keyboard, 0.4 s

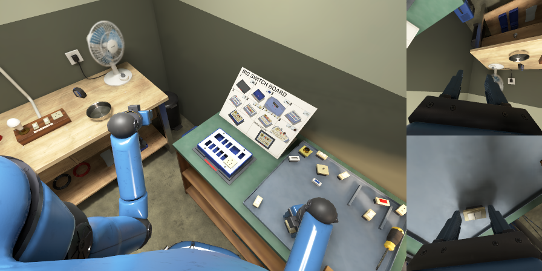R 348 788 143, 0 100 0, 17 0 -99, 62. L -242 535 503, -7 62 78, -100 0 -9, 50. Base. Camera 824, 0 80 60, 100 0 0

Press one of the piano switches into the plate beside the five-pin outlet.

R> f1 x40
